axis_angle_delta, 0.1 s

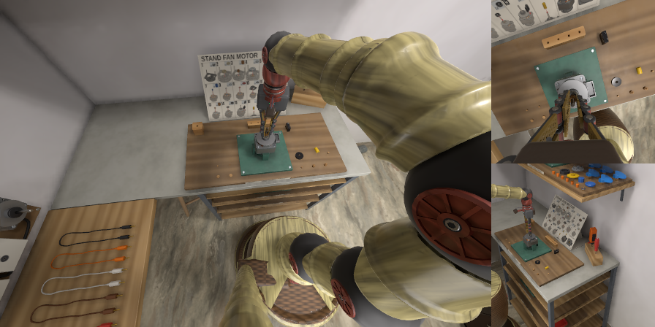R 455 126 182, -1 0 -100, -10 -99 0, 13. Camera 39 195 677, 47 2 -88, 3 -100 0

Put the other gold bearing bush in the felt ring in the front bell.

position: 0.0 -0.1 -1.3; rotation: 0.58 -0.81 0.00 0.2; gripper: 1.0
